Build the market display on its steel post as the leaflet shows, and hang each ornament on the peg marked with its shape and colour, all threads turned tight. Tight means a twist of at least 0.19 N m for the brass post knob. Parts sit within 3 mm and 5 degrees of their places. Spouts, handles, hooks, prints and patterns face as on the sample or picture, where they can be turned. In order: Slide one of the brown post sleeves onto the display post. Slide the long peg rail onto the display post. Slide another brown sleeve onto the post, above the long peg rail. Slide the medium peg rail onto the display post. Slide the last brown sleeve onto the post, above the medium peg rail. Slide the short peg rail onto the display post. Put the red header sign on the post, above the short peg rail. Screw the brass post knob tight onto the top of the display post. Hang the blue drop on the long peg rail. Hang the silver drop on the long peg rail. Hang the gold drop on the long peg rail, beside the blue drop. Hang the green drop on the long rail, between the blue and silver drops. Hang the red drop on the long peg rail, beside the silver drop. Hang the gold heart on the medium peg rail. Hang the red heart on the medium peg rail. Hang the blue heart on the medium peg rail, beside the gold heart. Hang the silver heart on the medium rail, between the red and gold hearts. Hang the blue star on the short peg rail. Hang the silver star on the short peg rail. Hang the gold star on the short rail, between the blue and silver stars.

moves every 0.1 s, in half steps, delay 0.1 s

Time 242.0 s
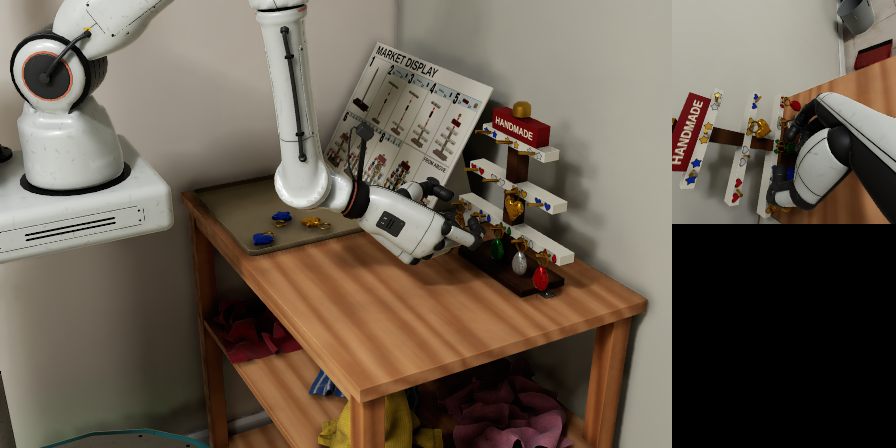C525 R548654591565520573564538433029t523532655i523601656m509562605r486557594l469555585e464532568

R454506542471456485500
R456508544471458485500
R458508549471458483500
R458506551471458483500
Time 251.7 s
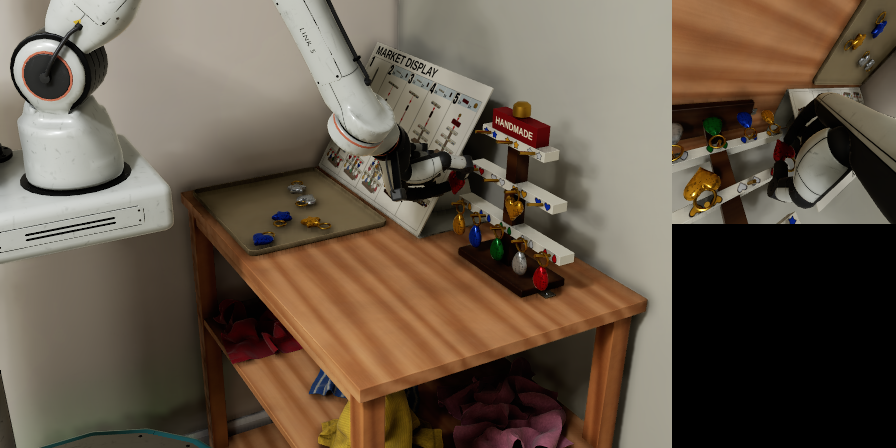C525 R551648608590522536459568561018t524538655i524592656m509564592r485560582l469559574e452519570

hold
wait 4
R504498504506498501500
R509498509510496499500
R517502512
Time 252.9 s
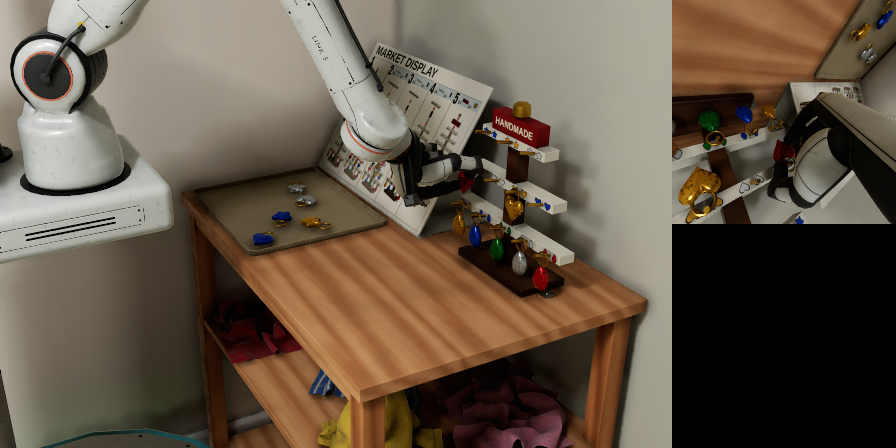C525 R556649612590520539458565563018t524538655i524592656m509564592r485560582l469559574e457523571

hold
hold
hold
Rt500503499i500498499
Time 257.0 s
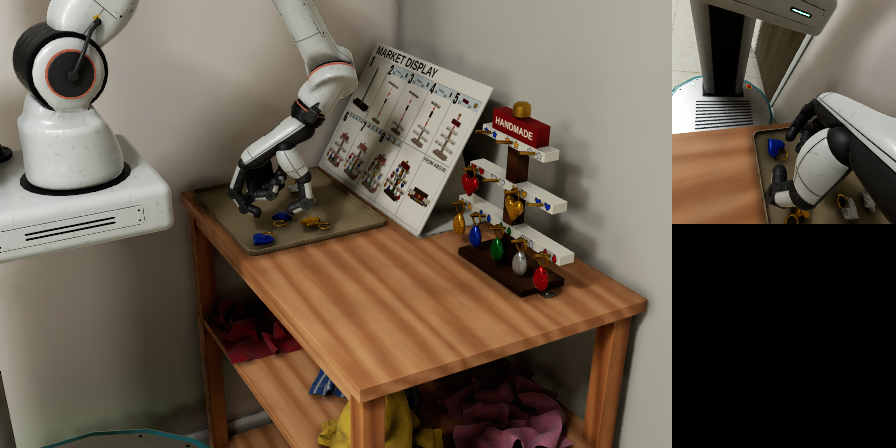C525 R464673624503598480402507518029t523531655i523601656m509562605r486557594l470555584e448525608

R486516501491500515500
R494508499495500508500
hold
R500500498
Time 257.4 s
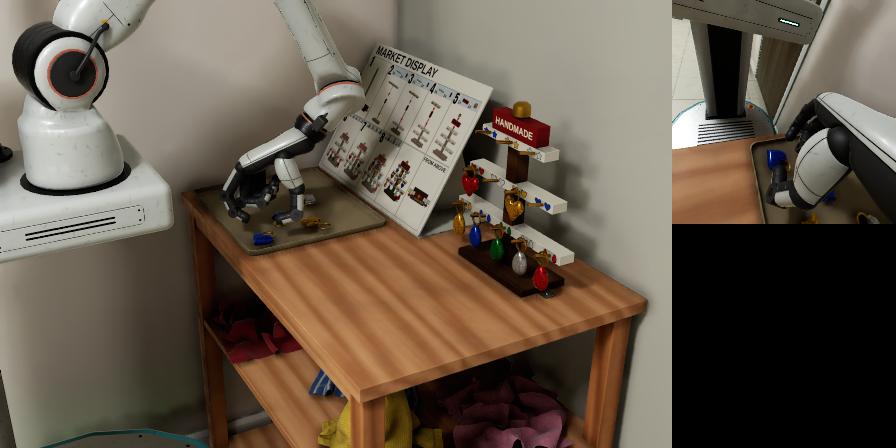C525 R461676625493596473402498517029t523531655i523601656m509562605r486557594l470555584e451530611

hold
hold
hold
R500508498500502500500
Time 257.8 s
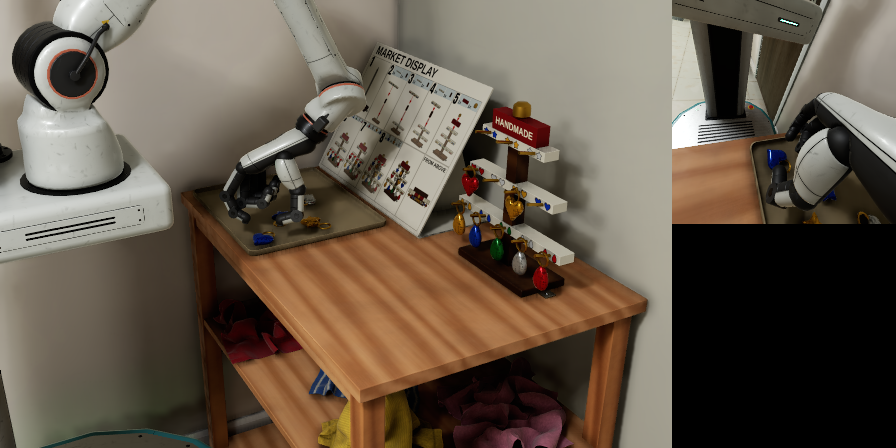C525 R461676625493596473402498517029t523531655i523601656m509562605r486557594l470555584e452530611

R502520496
R500526496
R500526496
R498524496
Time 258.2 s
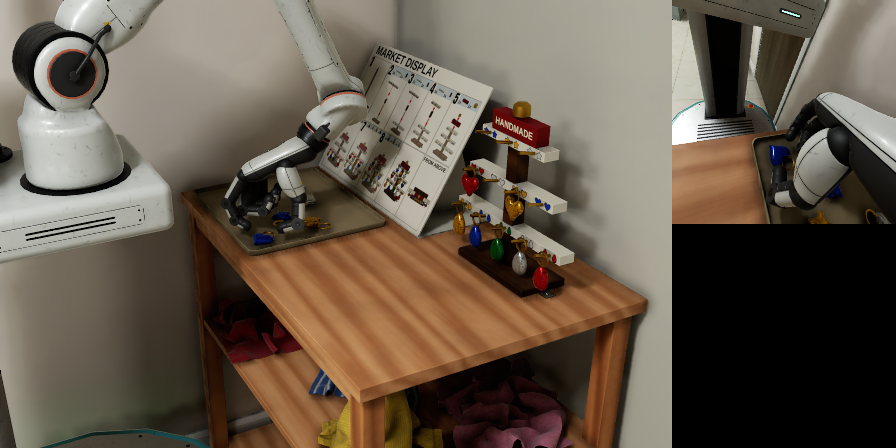C525 R461682624493596473402498518029t523531655i523601656m509562605r486557594l470555584e454534612

R498520498
R498510498
hold
hold
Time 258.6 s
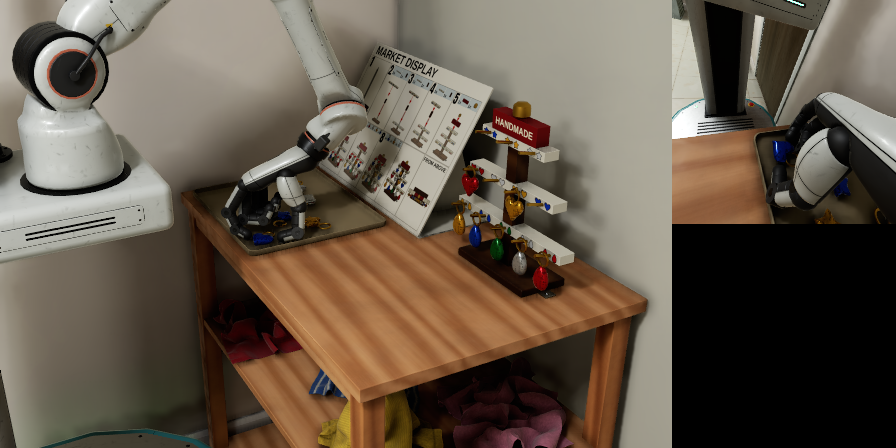C525 R461685624493596473402498518029t523531655i523601656m509562605r486557594l470555584e455536612

hold
Rt500506500i500498500
Rt501508500i501495500
hold
Rt501504500i501495500
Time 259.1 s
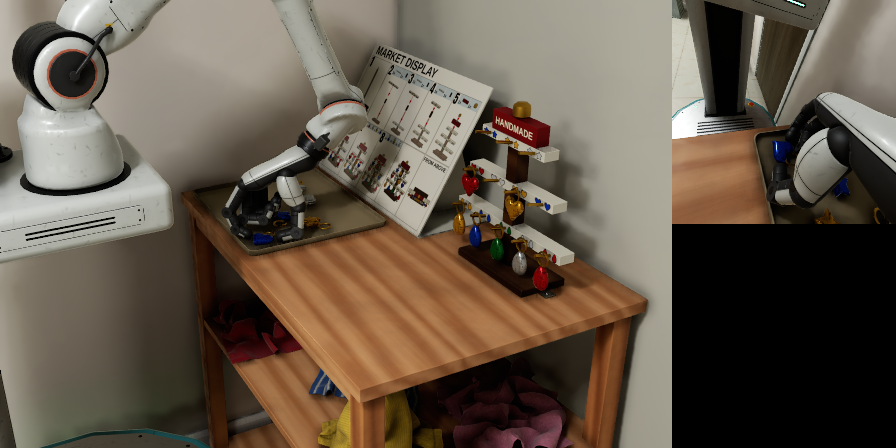C525 R461685624493596473402498518022t524537655i524598656m509562605r486557594l470555584e455536612

Rt500497500i500499500
Rt500499499i500498499m500500499r500500499l501500499
Rt500502498i500497498m500499495r500500496l501501496
Rt500504499i500496499
Rm500500495r500500496l501501496
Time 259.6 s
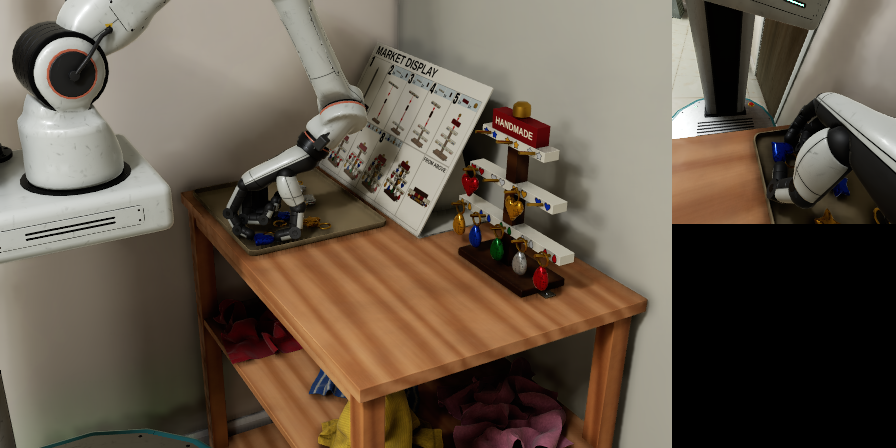C525 R461685624493596473402498518020t524537654i524595656m509562604r486557593l470555583e455536612

Rm500500495r500500496l501501497
Rt500503499i500496499r500500496l501501497
Rt500504499m500500496r500501496l500501497
R502486496504502496500m500500496r500501496l500501497
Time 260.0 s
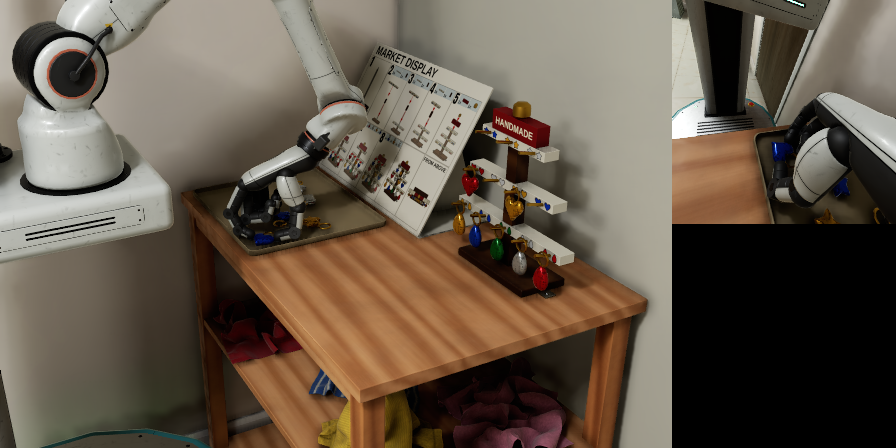C525 R461685624493596473402498518019t524538654i524594656m509561596r486557587l470557578e455536612

R507470491509504491500m500501496l500501497
R520456478513506485500i501496499r500501497
R535450465518506481500
R554448452522508478500m500501499r499502498
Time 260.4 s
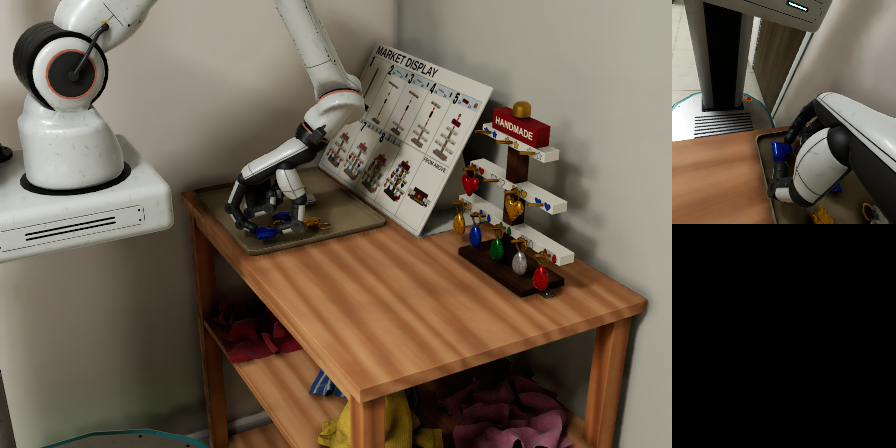C525 R465678621500598480403505522019t524538654i524594656m509562592r486558583l470558575e450524603

R567450444524510474500
R576454438522510472500
R580458437522510472500
R584464437522510474500
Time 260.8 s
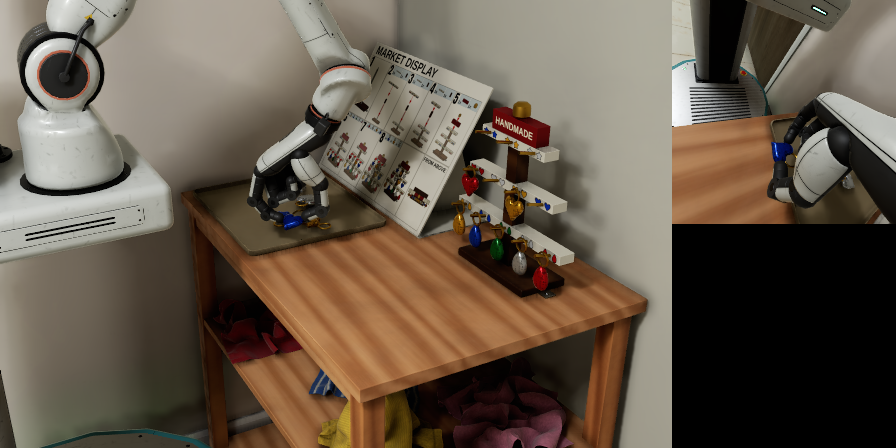C525 R481668610519598498407519531019t524538655i524594656m509563591r486559582l469558574e444513586

R584468437520510474500
R586470439520510474500
R588470439522510474500
R588472439522510474500
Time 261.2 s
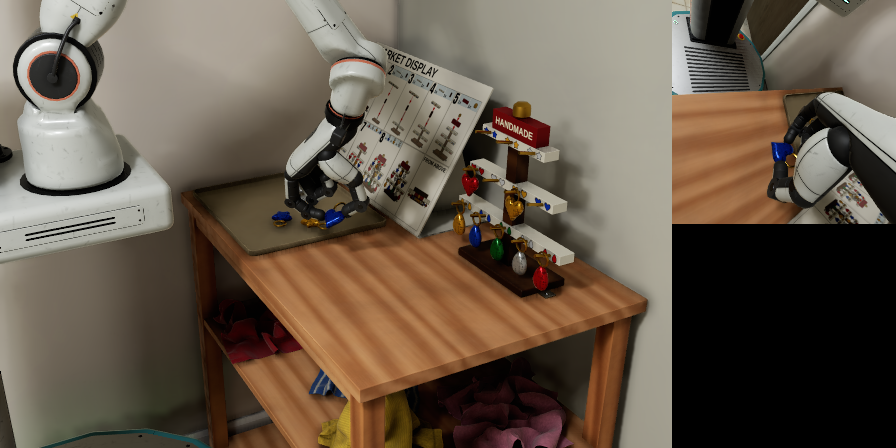C525 R501660598538592513414529542019t524538655i524594656m509563591r486559582l469558574e442511574

R588474439520510474500
R589476441520510474500
R591478444522510474500
R593478446522512474500
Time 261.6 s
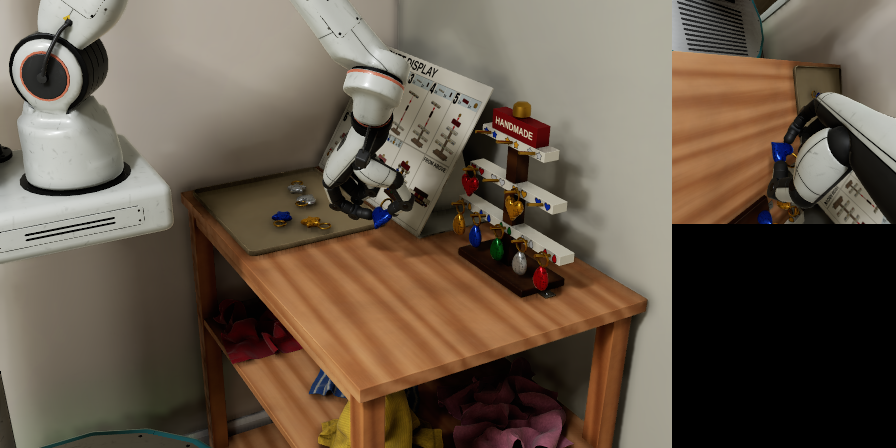C525 R522654585555580524424536554019t524538655i524594656m509563591r486559582l469558574e445513564

R591480448522512474500
R593482450522510472500
R596484452522510472500
R598486460522510474500
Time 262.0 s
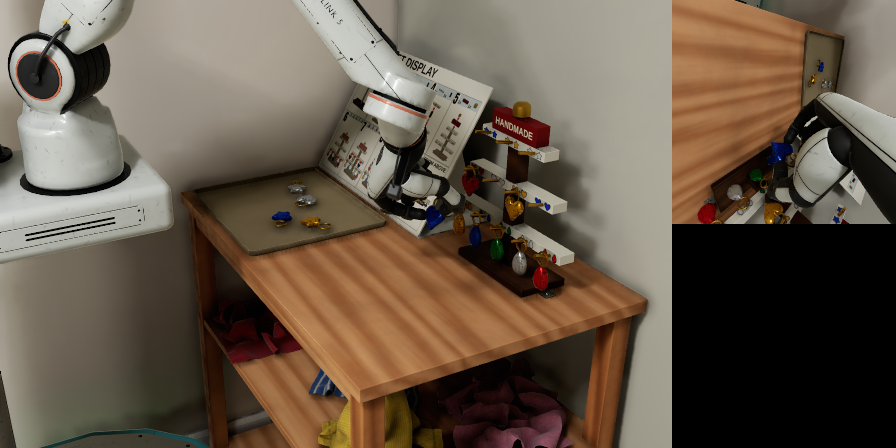C525 R544649574571563531436539567019t524538655i524594656m509563591r486559582l469558574e452521554

R595488468522510474500
R584494479520510476500
R569500492518508479500
R550502502513506483500
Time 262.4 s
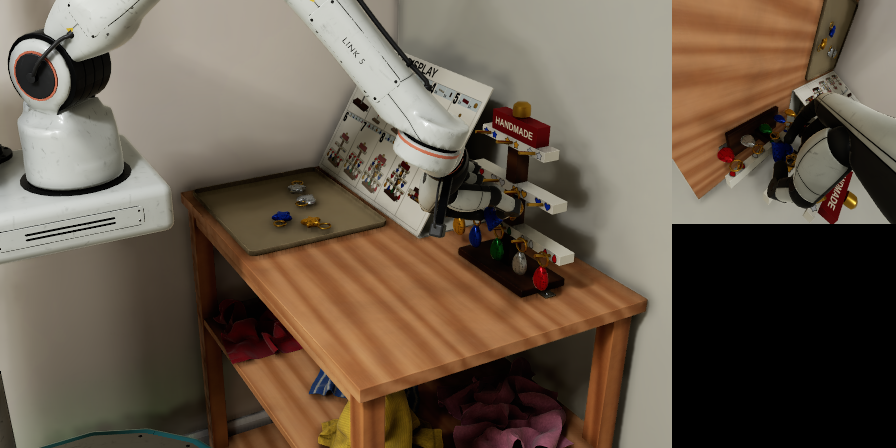C525 R562647568582546534447538576019t524538655i524594656m509563591r486559582l469558574e458529549

R531504509509504489500
R511502511
R499500508
R498498504500502498500
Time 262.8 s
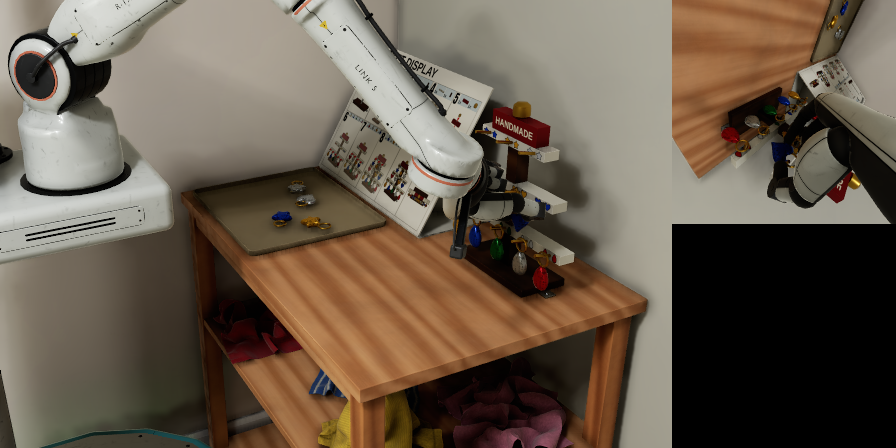C525 R571647568586537535452536580019t524538655i525594656m509563591r486559582l469558574e462535547

hold
hold
hold
hold
R496498502
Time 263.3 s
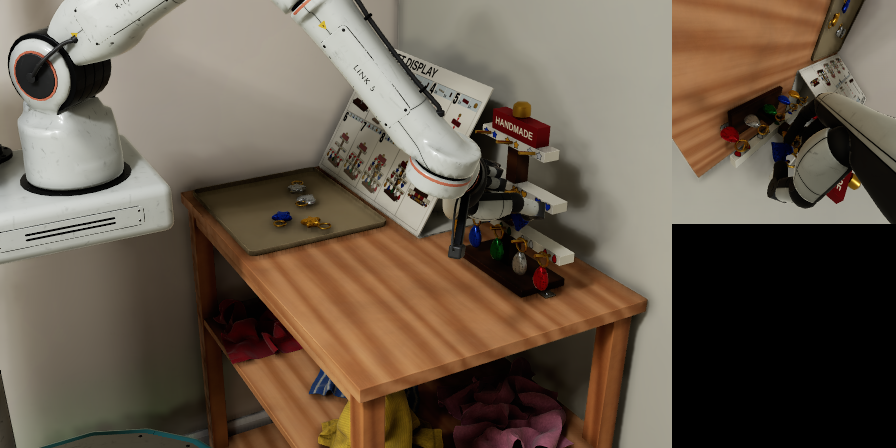C525 R571647568587537534453536581019t524538655i525594656m509563591r486559582l469558574e462535547

R496498504
hold
hold
hold
R506500504502498502500
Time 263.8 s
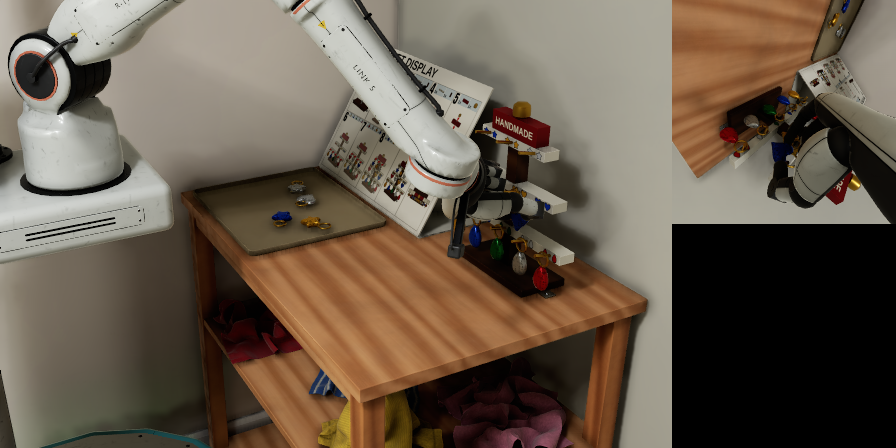C525 R571647569587537534453536581019t524538655i525594656m509563591r486559582l469558574e462535548

R513502511
R519504514502498502500
R519504512
R513510509
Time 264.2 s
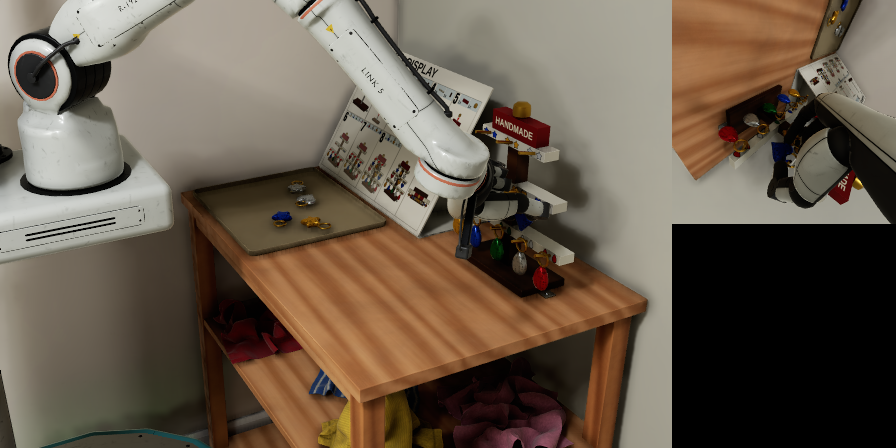C525 R574648571585538535451534580019t524538655i525594656m509563591r486559582l469558574e465538548

R505514506
R502510502
R498502500t502504499i500497499
hold
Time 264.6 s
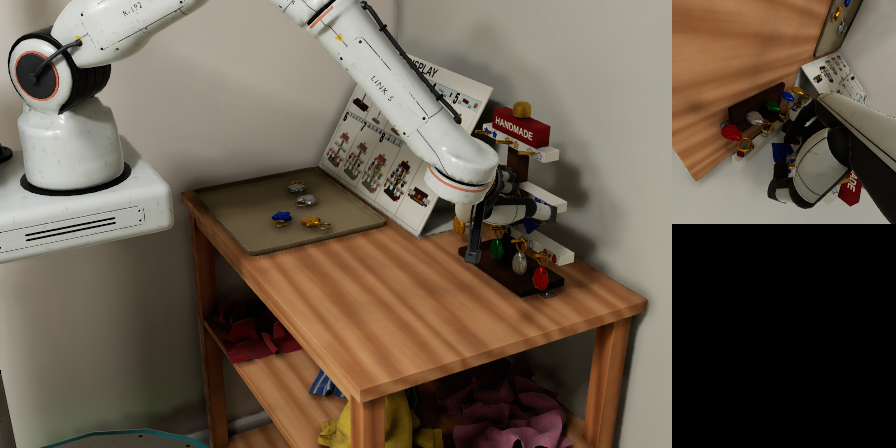C525 R576650572586538536451534580020t523537655i524594656m509563591r486559582l469558574e466540548

hold
hold
hold
hold
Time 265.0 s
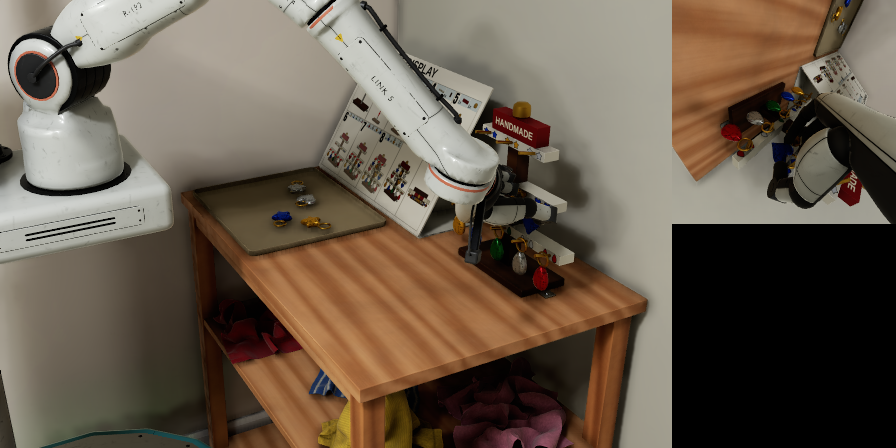C525 R576650572586538535451534580020t524537655i524594656m509563591r486559582l469558574e466540548

hold
hold
hold
hold
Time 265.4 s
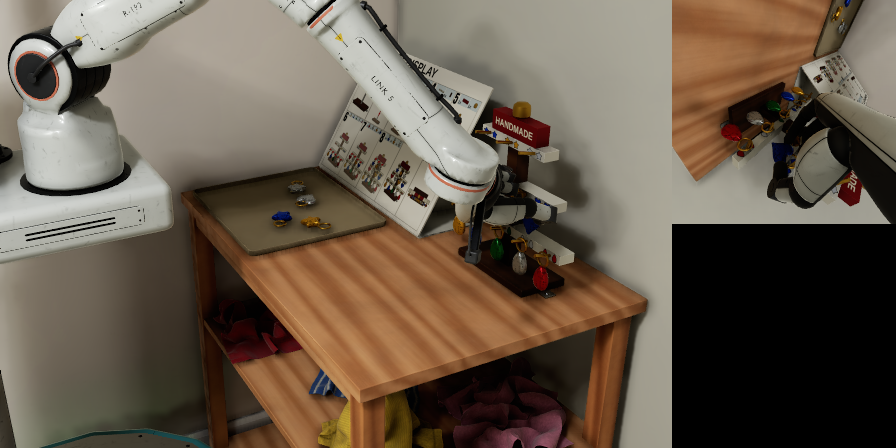C525 R576650572586538535451534580020t524537655i524594656m509563591r486559582l469558574e466540548

hold
hold
hold
hold
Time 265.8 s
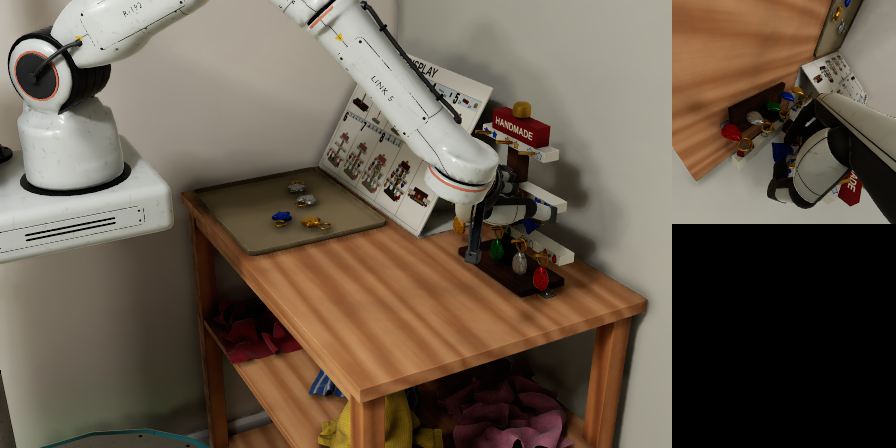C525 R576650572586538535451534580020t524537655i524594656m509563591r486559582l469558574e466540548

hold
hold
hold
hold
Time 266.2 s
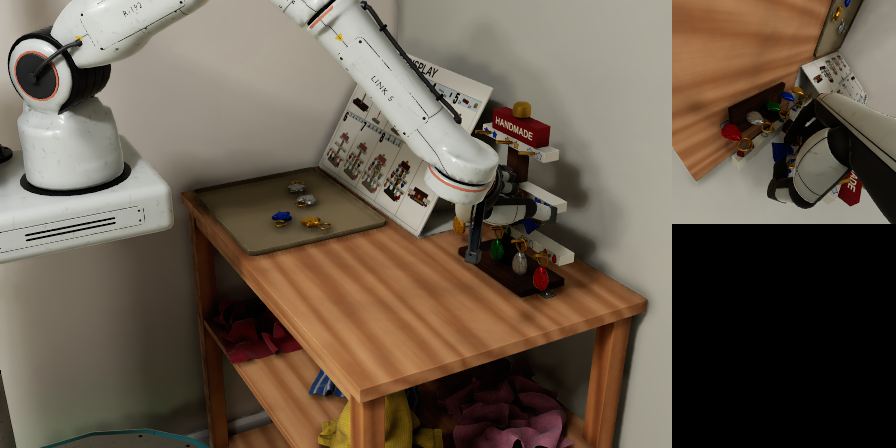C525 R576650572586538535451534580020t524537655i524594656m509563591r486559582l469558574e466540548

hold
hold
hold
hold
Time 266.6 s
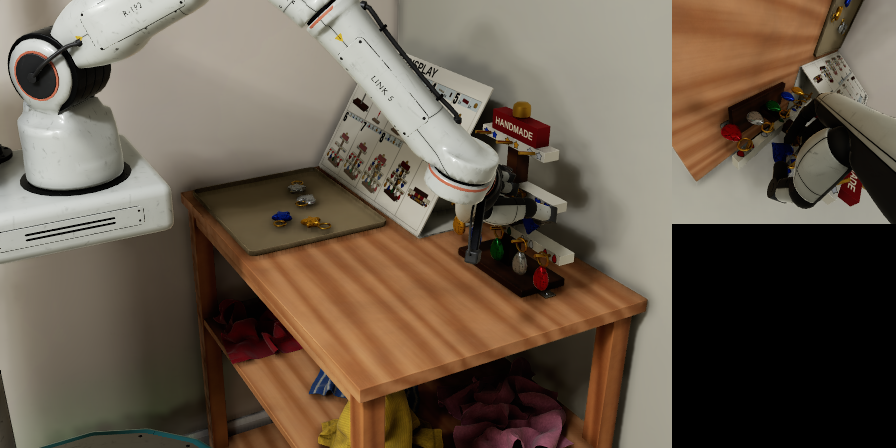C525 R576650572586538535451534580020t524537655i524594656m509563591r486559582l469558574e466540548

hold
hold
hold
hold
hold
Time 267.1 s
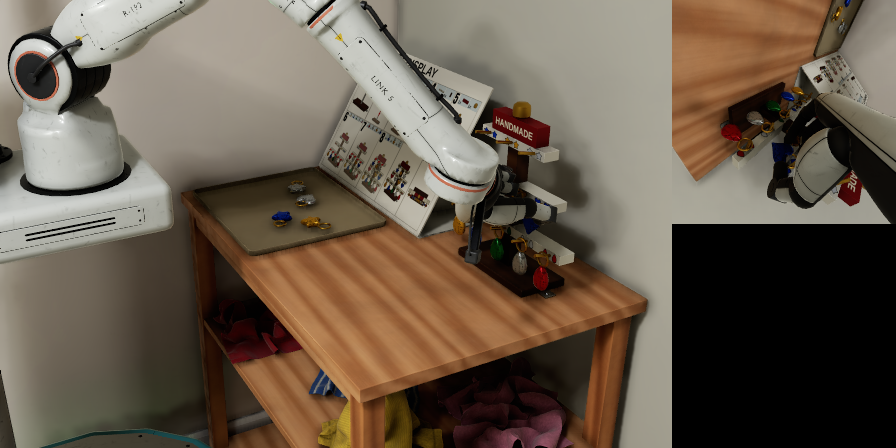C525 R576650572586538535451534580020t524537655i524594656m509563591r486559582l469558574e466540548

hold
hold
hold
hold
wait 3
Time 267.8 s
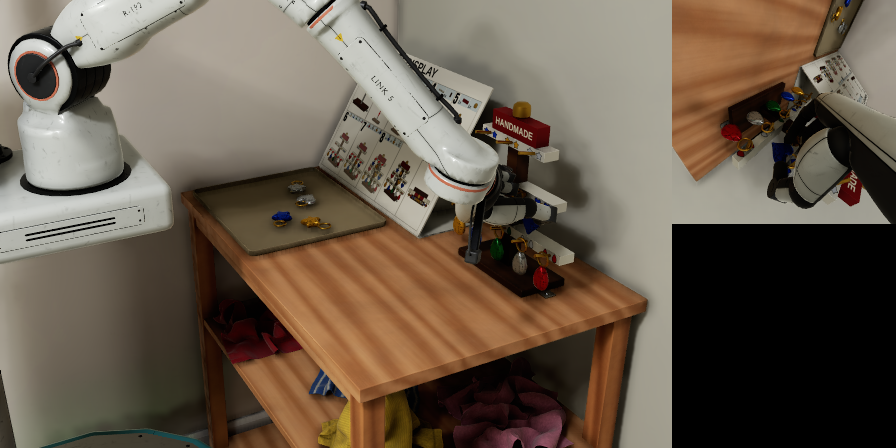C525 R576650572586538535451534580020t524537655i524594656m509563591r486559582l469558574e466540548

hold
hold
hold
hold
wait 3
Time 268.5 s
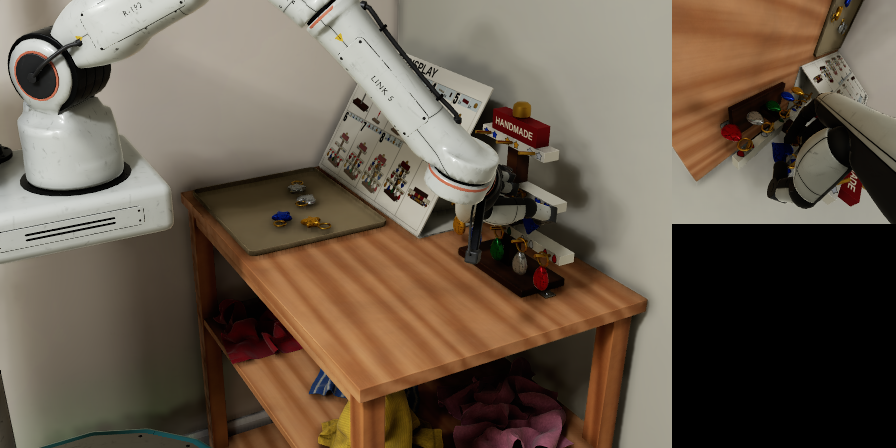C525 R576650572586538535451534580020t524537655i524594656m509563591r486559582l469558574e466540548

hold
hold
hold
hold
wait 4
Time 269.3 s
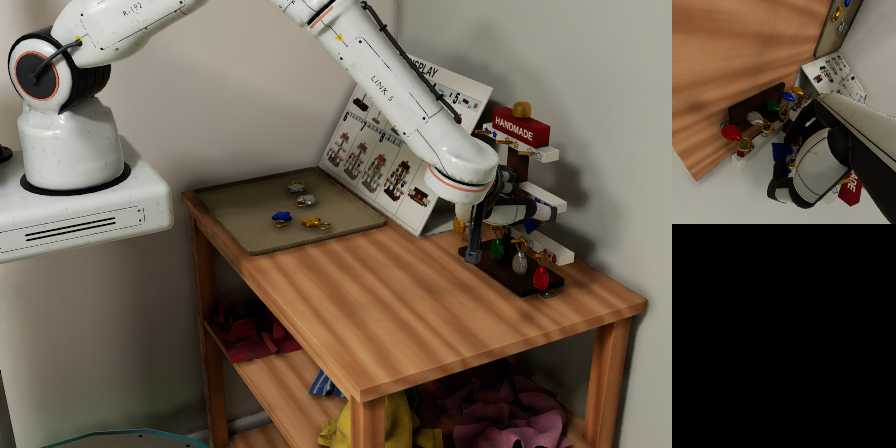C525 R576650572586538535451534580020t524537655i524594656m509563591r486559582l469558574e466540548

hold
hold
hold
hold
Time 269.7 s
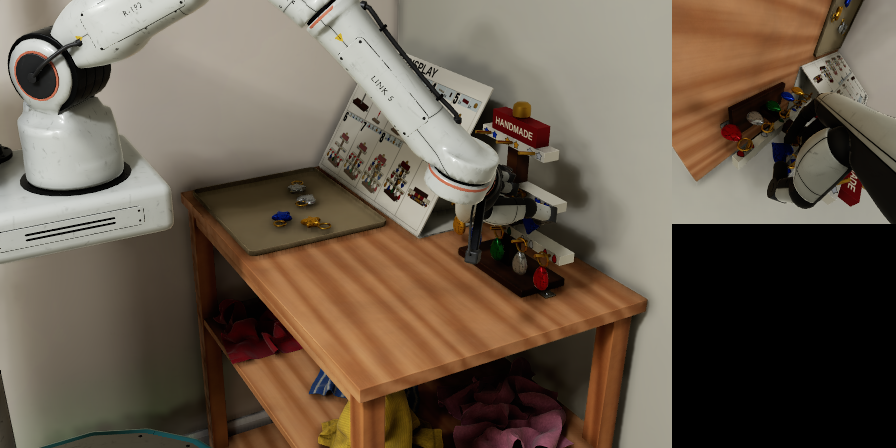C525 R576650572586538535451534580020t524537655i524594656m509563591r486559582l469558574e466540548

hold
hold
hold
hold
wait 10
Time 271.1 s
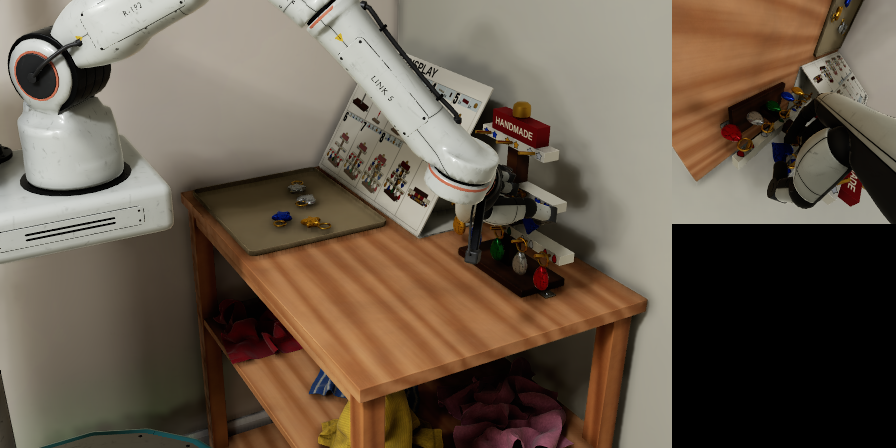C525 R576650572586538535451534580020t524537655i524594656m509563591r486559582l469558574e466540548

hold
hold
hold
hold
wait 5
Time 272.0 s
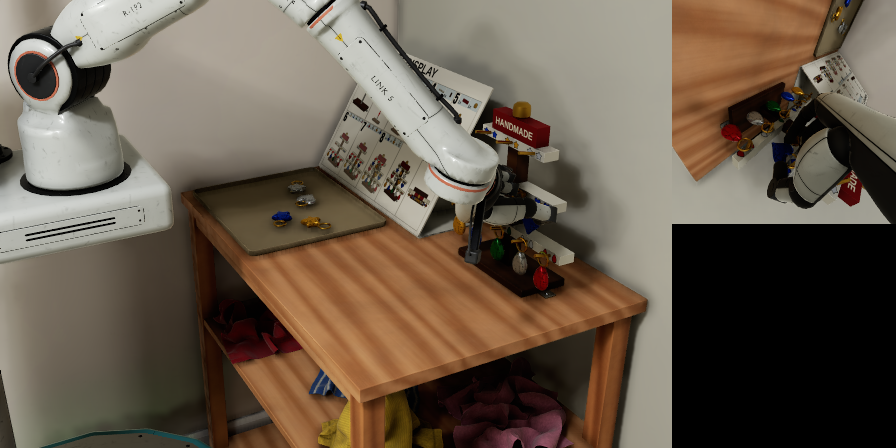C525 R576650572586538535451534580020t524537655i524594656m509563591r486559582l469558574e466540548

hold
hold
hold
hold
hold
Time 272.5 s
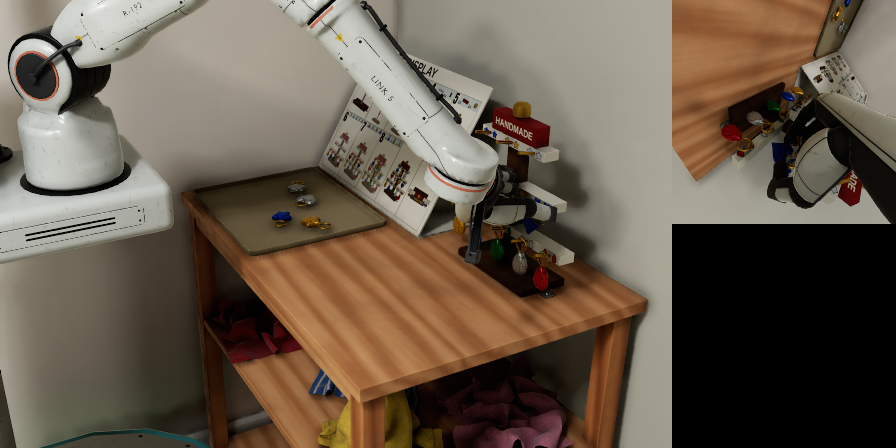C525 R576650572586538535451534580020t524537655i524594656m509563591r486559582l469558574e466540548

hold
hold
hold
hold
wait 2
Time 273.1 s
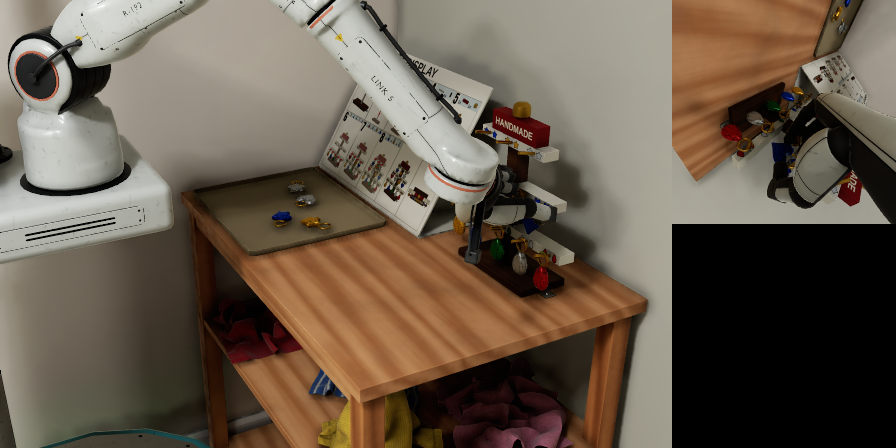C525 R576650572586538535451534580020t524537655i524594656m509563591r486559582l469558574e466540548

hold
hold
hold
hold
